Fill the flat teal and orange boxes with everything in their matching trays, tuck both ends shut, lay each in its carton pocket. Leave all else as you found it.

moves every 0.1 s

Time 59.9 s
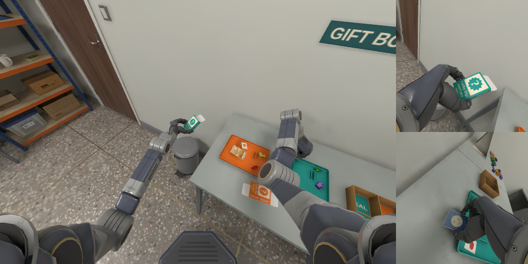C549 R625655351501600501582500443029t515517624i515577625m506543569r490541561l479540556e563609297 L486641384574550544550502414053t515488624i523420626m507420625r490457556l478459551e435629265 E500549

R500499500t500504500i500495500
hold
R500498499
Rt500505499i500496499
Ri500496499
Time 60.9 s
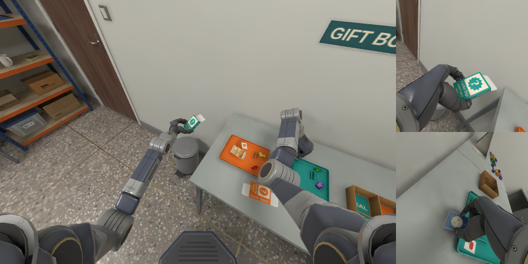C549 R626655351501600501582500443020t515522624i515571625m506543568r490541560l479540555e563608297 L486641384574550544550502414053t516488624i523420626m507420625r490457556l478459551e435629265 E500549

R500496500t500504500i501497500
R500494501
R501492501
R501491501i500497499
R501490501
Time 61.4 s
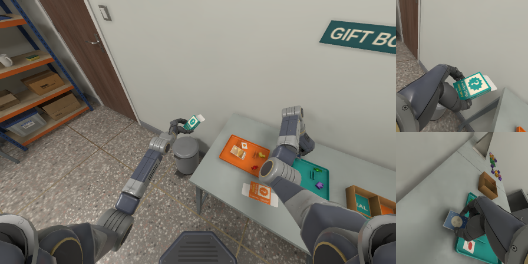C549 R626652352501600501582500443019t516523625i516571626m506543568r490541560l479540555e564607298 L486641384574550544550502414053t516488624i523420626m507420625r490457556l478459551e435629265 E500549

R501490501
R501494500
hold
R500499499
hold
R499497499
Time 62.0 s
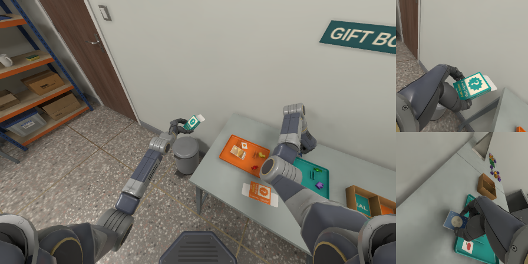C549 R627649352501600501582500443019t515523625i515571625m506543568r490541560l479540555e564606299 L486641384574550544550502414053t516488624i523420626m507420625r490457556l478459551e435629265 E500549

R499489499
R498480499
R493475496
R487475494
R481477491
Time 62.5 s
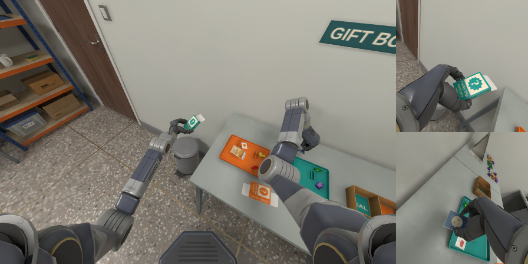C549 R624640351501600502582500443019t515523625i515571625m506543568r490541560l479540555e562606299 L486641384574550544550502414053t516488624i523420626m507420625r490457556l478459551e435629265 E500549

R479479490
R486487493
hold
hold
R500500499
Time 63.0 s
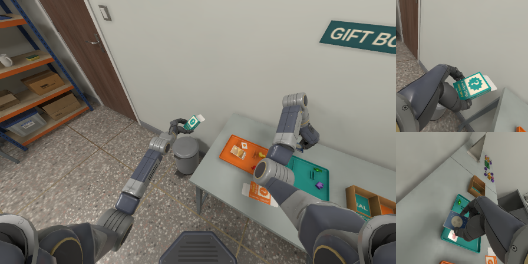C549 R618634349501600501582500443019t515523625i515571625m506543568r490541560l479540555e559608298 L486641384574550544550502414053t516488624i523420626m507420625r490457556l478459551e435629265 E500549

Lt499489499m499507499 B500499499
B497493493
B493481480
B487468466
B483457454
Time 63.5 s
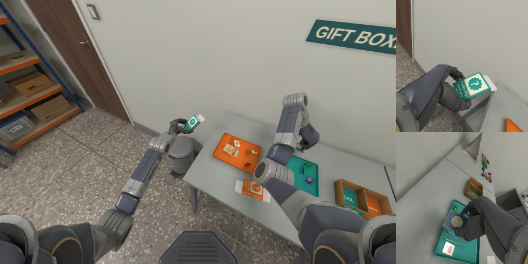C549 R619634348502600501582499443019t515523625i515571625m506543568r491541560l479540555e562608297 L487641384575550544550502413053t515488624i523420626m506420625r490457556l478459551e438629264 E500549

B479449446
B477445442
B477445441
B479449444
B482455452
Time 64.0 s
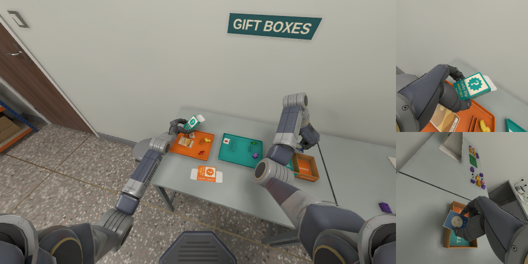C549 R618635349501600501582500443019t515523625i515571625m506543568r490541560l479540555e558608298 L486641384574550544550502414053t515488624i523420626m506420625r490457556l478459551e434629265 E500549

B486465462
B491477475
B496490489
hold
Lt501489500
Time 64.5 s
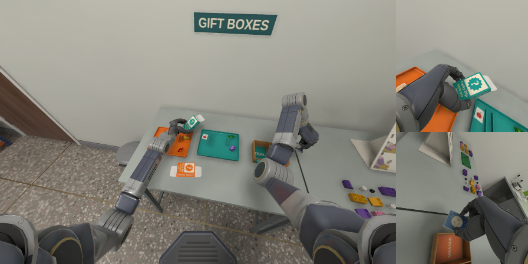C549 R617635349501600502582500443019t515523625i515571625m506543568r490541560l479540555e558608299 L485641385574550545550502414053t515488624i523420626m506420625r490457556l478459551e434629265 E500549

hold
hold
hold
hold
hold
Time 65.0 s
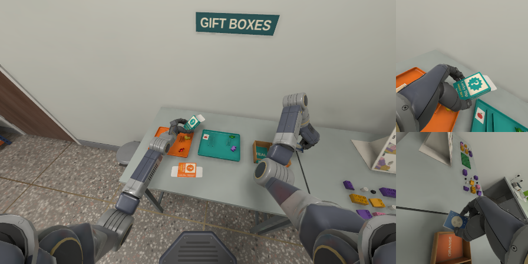C549 R618635349501600501582500443019t515523625i515571625m506543568r490541560l479540555e559608298 L486641384574550544550502413053t515488625i523420626m506420625r490457556l478459551e435629265 E500549

hold
hold
R496492501499492500500
R491485503498484501500
R481482508497478502500
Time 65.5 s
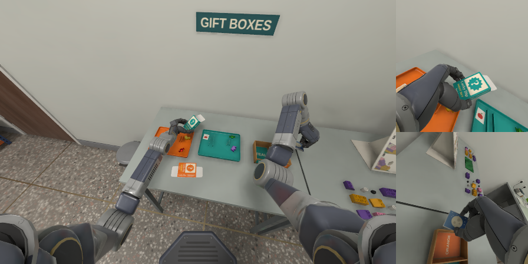C549 R616632350500600500588500453019t515523625i515571625m506543568r490541560l479540555e558609297 L486641384574550544550502414053t515488625i523420626m506420625r490457556l478459551e435629265 E500549

R473482512497474501500
R467483515497473501500
R464485516497473501500
R461487518497473501500
R460488519497473500500
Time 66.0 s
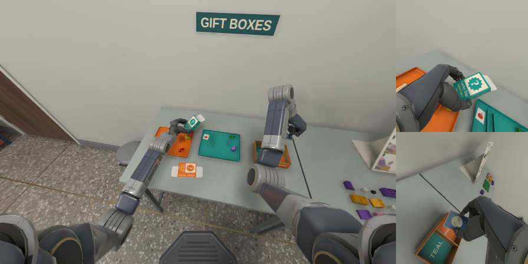C549 R599623358500600494600500501019t515523625i515571625m506543568r491541560l479540555e553611296 L486641384574550544550502414053t515488625i523420626m506420625r490457556l478459551e435629265 E500549

R459489519496474499500
R457490519496474499500
R456490519497473499500
R456491519497473499500
R455492519497473499500
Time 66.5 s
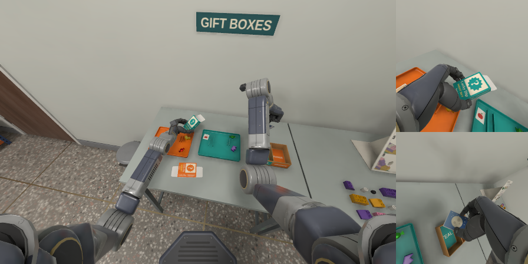C549 R576618369507599488587500549019t515523625i515571625m506543568r490541560l479540555e546610296 L486641384574550544550502414053t515488625i523420626m506420625r490457556l478459551e435629265 E500549

R455493520498473499500
R455493520498473498500
R455494519498474498500
R455495518498474498500
R455496518499473497500
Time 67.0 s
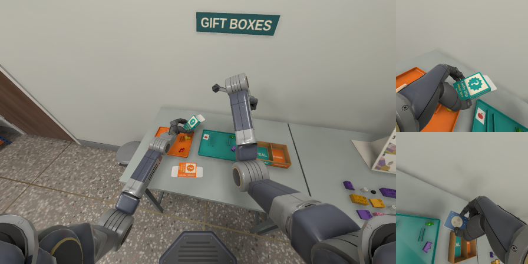C549 R551615380517598489552501585019t515523625i515571625m506543568r490541560l479540555e540607298 L486641384574550544550502414053t515488625i523420626m506420625r490457556l478459551e435629265 E500549

R455496517499473497500
R456497516499473497500
R457498516500473497500
R458499516500473497500
R459500514500474497500
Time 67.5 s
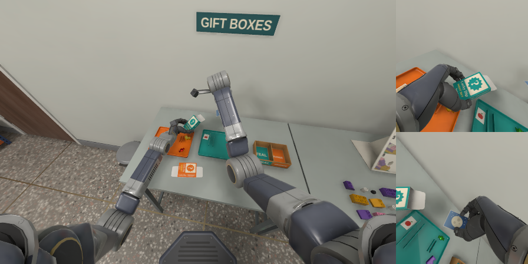C549 R528614390527596499503501600019t515523625i515571625m506543568r490541560l479540555e535602301 L486641384574550544550502414053t515488625i523420626m506420625r490457556l478459551e436629265 E500549

R461502512501474498500
R464505510501473498500
R468507508501474497500
R477508504502478498500
R486508500502484499500
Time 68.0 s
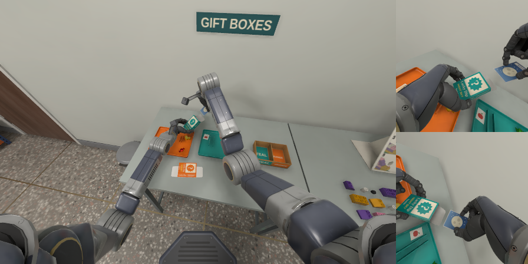C549 R509617396530594514457501590019t515523625i515571625m506543568r490541560l479540555e533600301 L486641384574550544550502414053t515488625i523420626m506420625r490457556l478459551e436629265 E500549

R495505498501491500500
hold
R501500499
R501500499
hold
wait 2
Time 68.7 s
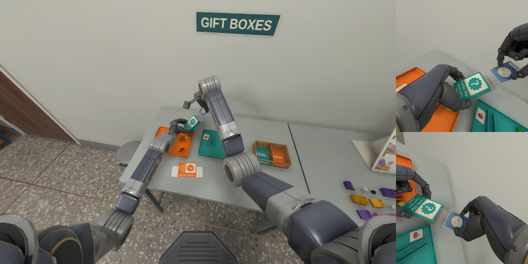C549 R507618396529594517450500587019t515523625i515571625m506543568r490541560l479540555e534601301 L486641384574550544550502414053t515488625i523420626m506420625r490457556l478459551e436629265 E500549

R502500498
hold
hold
hold
R498502498501501498500
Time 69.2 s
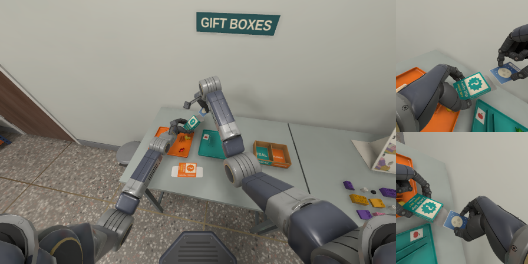C549 R508619396529594517450500587019t515523625i515571625m506543568r490541560l479540555e534602301 L486641384574550544550502414053t515488625i523420626m506420625r490457556l478459551e436629265 E500549

R495505496503501496500
R493507495503501495500
R493507496503501495500
R494507496503501495500
R494507496503501496500
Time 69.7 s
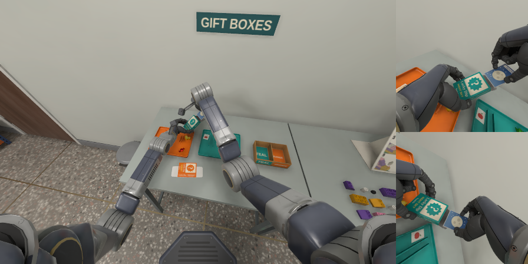C549 R505622395537591521452500588019t515523625i515571625m506543568r490541560l479540555e533604298 L486641384574550544550502414053t515488625i523420626m506420625r490457556l478459551e436629265 E500549

R496503497
hold
hold
R501500499
hold
R499501498
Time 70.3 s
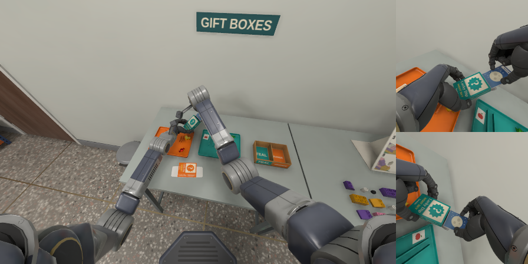C549 R504623394539590522452499588019t515523625i515571625m506543568r490541560l479540555e532605297 L486641384574550544550502414053t515488625i523420626m506420625r490457556l478459551e436629265 E500549

R497502497499501500500
R496504497
R495504496
R494505495 Lt500489499m501507499
R494505495
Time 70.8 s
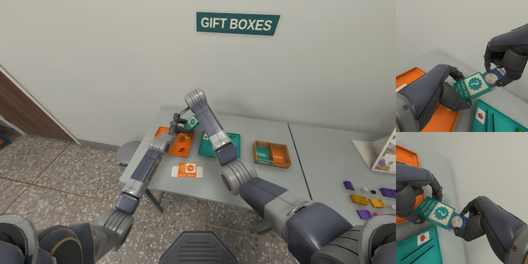C549 R501626393539590521453500588019t515523625i515571625m506543568r490541560l479540555e531605297 L486641384574550544550502414053t515488625i523420626m507420625r490457556l478459551e436629265 E500549

R496504496
R499501498
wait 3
Rt500503499
Rt500499500i500501500m500500501r499500501l500500501
Rt500493500i500506500m500500504r499500502l500499503
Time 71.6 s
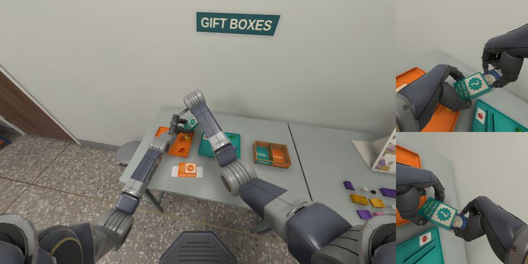C549 R500627392539590521453500588019t515523624i515571625m506543569r490541561l479540555e531606296 L486641384574550544550502414053t515488625i524420626m507420625r490457556l478459551e436629265 E500549

Rt500489500i500510500m500500505r500500504l500498503
Ri500509500m500500504l501499503
Rr500500502l500500502
Rm500500501r500500502
Rl500500501
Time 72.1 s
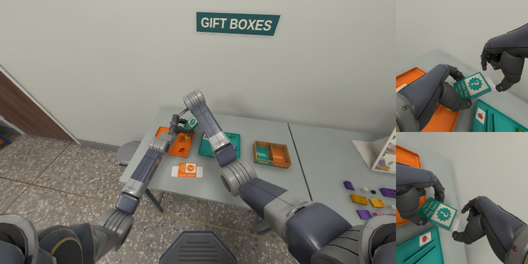C549 R500627392539590521453500588035t515512624i515581625m506543574r490541566l478539559e531606296 L486641384574550544550502414053t515488625i524420626m507420625r490457556l478459551e436629265 E500549

Rr500499501
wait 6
R502497500
R503494500
R506489502
R508485503
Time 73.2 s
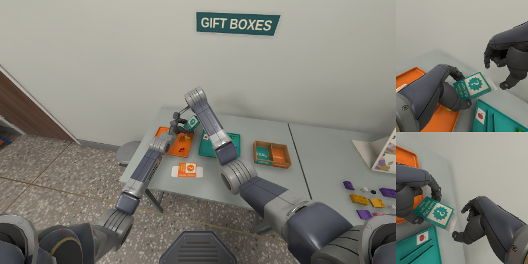C549 R502624393539590521453500588035t515512624i515582625m506543574r490540566l479539560e531605297 L486641384574550544550502414053t515488625i524420626m507420625r490457556l478459551e436629265 E500549

R509481504 Lt501489499m499507499
R509480504
R507487502
R503495500
hold
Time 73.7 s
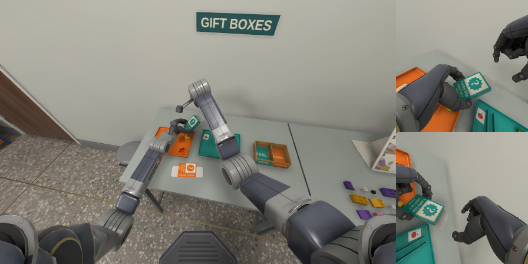C549 R505617395539590521453500588035t515512624i515582625m506543574r490540566l479539560e532602300 L486641384574550544550502414053t516488625i523420626m506420626r490457556l478459551e436629265 E500549

hold
R502501495503495505500
R503503492507491510500
R505503491509490512500
R504502491509489512500
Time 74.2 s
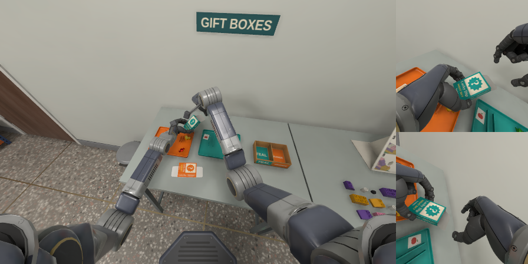C549 R505619393523591534443484581035t515512624i515582625m506543574r490540566l479539560e536610294 L486641384574550544550502413053t516488625i523420626m506420626r490457556l478459551e435629265 E500549

R504503491509489512500
R504504492508489511500
R504503492508489511500
R504503492509490512500
R504504492509490512500
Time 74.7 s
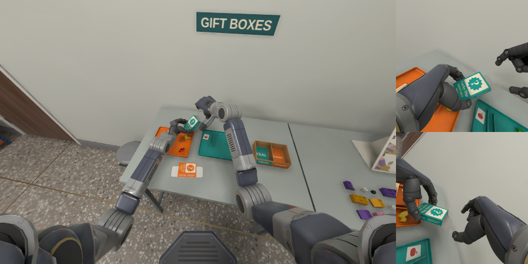C549 R506620389495586550435459564035t515512624i515582625m506543574r490540566l479539560e544621283 L486641384574550544550502413053t516488625i523420626m506420626r490457556l478459551e435629265 E500549

R504504492508489512500
R503505493508489512500
R503508494508490512500
R502514496506493509500
R499519499504496505500
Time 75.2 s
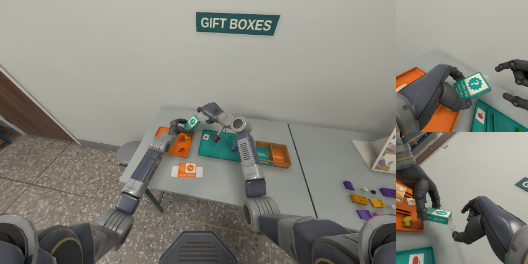C549 R506625387470576558435439546035t515512624i515582625m506543574r490540566l479539560e549626275 L486641384574550544550502414053t516488625i523420626m506420626r490457556l478459551e435629265 E500549

R495518503502497502500
R494513508
R492505511
R491500512
R494494509
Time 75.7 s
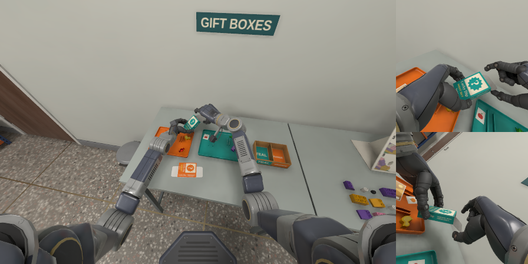C549 R502630393468575558435438544035t515512624i515582625m506543574r490540566l479539560e549624278 L486641384574550544550502414053t516488625i523420626m506420626r490457556l478459551e435629265 E500549

R497490504
R499488500
R499489497
R503492493
R506496489
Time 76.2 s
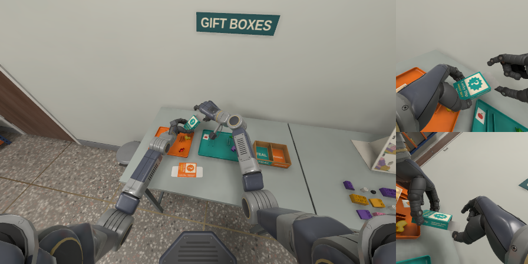C549 R503625392469575558435438544035t515512624i515582625m506543574r490540566l479539560e549624280 L486641384574550544550502414053t516488625i523420626m506420626r490457556l478459551e436629265 E500549

R509496486
R508492485
R505485486
R501481489
R500486494
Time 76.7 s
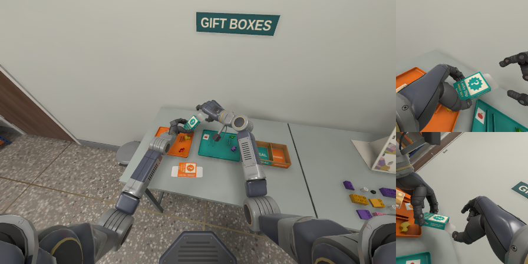C549 R505619385469575558435438544035t515512624i515582625m506543574r490540566l479539560e550626276 L486641384574550544550502414053t516488625i523420626m506420626r490457556l478459551e435629265 E500549

hold
R500499499
Lt499489498m500507498
hold
hold
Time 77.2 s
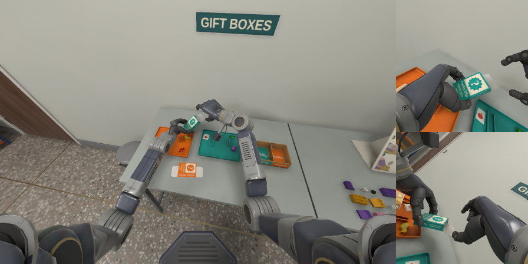C549 R505619385469575558435438544035t515512624i515582625m506543574r490540566l479539560e550626276 L486641384574550544550502414053t515488624i523420626m507420625r490457556l478459551e435629265 E500549

hold
R499499499
hold
hold
hold
R502509501500500501500
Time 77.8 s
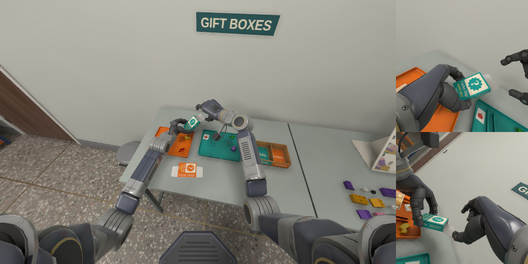C549 R505619385469575558435438544035t515512624i515582625m506543574r490540566l479539560e550626276 L486641384574550544550502414053t515488624i523420626m507420625r490457556l478459551e435629265 E500549

R503519504499500502500 Lt501489499
R504523505498500503500
R503521506
R499515509
R495506512500500501500
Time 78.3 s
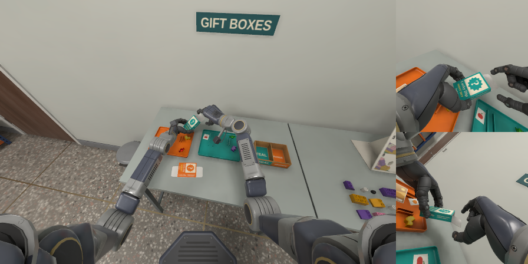C549 R506629389466575557437437545035t515512624i515582625m506543574r490540566l479539560e550626276 L486641384574550544550502414053t515488624i523420626m507420625r490457556l478459551e435629265 E500549

R492500513
R492496511
R494492506
R496488500
R497487497
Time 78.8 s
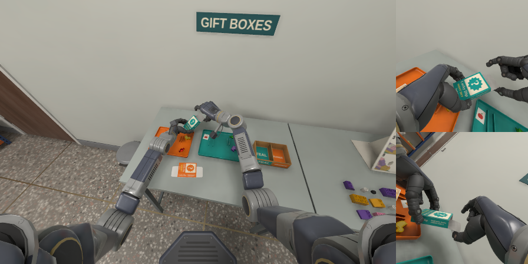C549 R502627394465575556437437546035t515512624i515582625m506543574r490540566l479539560e549623281 L486641384574550544550502414053t515488624i523420626m507420625r490457556l478459551e436629265 E500549

R497489496
R500492493
R504496489
R508497486
R510494485
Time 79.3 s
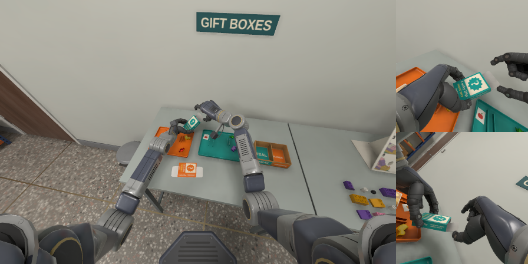C549 R503623390465575557437437546035t515512624i515582625m506543574r490540566l479539560e549624278 L486641384574550544550502414053t515488624i523420626m507420625r490457556l478459551e436629265 E500549

R508486486
R505482488
R503487493
R501495497
hold
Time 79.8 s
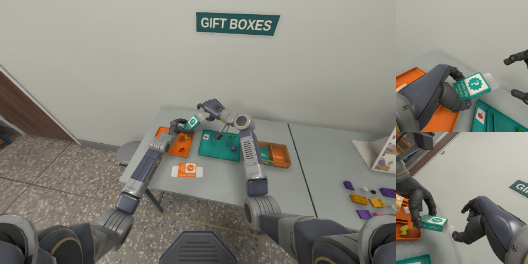C549 R506618385465575557437437546035t515512624i515582625m506543574r490540566l479539560e550626276 L486641384574550544550502414053t515488624i523420626m507420625r490457556l478459551e435629265 E500549

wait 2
Rt500497501i500504501
Rt500490501i500512501
Rt500482500i500517500
Rt500480498i500518498
Ri500512498
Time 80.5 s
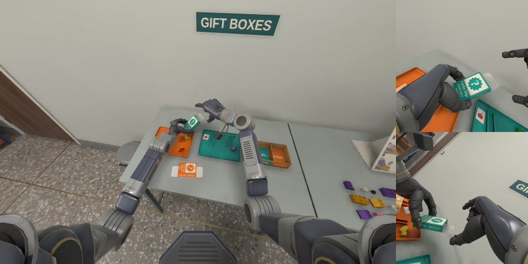C549 R506617385465575557437437546062t515495625i515600625m506543574r490540566l479539560e550626276 L486641384574550544550502414053t515488624i523420626m507420625r490457556l478459551e435629265 E500549

hold
hold
hold
R500501499496505499500t500503501i500496501 L501497496501507498500
R500502499492511498500t500511501i500488501 L501495493502514495500e469490507
